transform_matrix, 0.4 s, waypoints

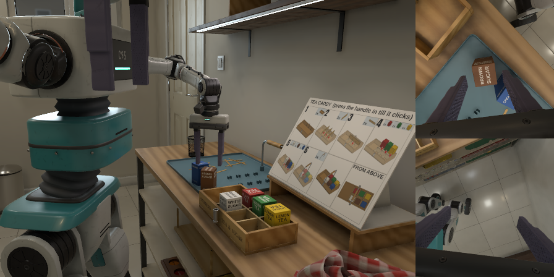R 288 -359 417, 0 0 -100, 0 -100 0, 128. L 335 293 112, 0 0 -100, -99 16 0, 68. Base. Camera 454 -798 432, -11 97 -21, 99 11 1
right matrix: 1.000 0.000 0.000 0.288 0.000 -1.000 0.000 -0.359 0.000 0.000 -1.000 0.417; gripper: 0.128
left matrix: -0.156 -0.988 0.001 0.335 -0.988 0.156 -0.001 0.293 0.000 -0.001 -1.000 0.112; gripper: 0.068
base: 0.000 0.000 0.000

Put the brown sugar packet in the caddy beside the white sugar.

left matrix: -0.147 -0.989 0.001 0.334 -0.989 0.147 0.000 0.292 0.000 -0.001 -1.000 0.071
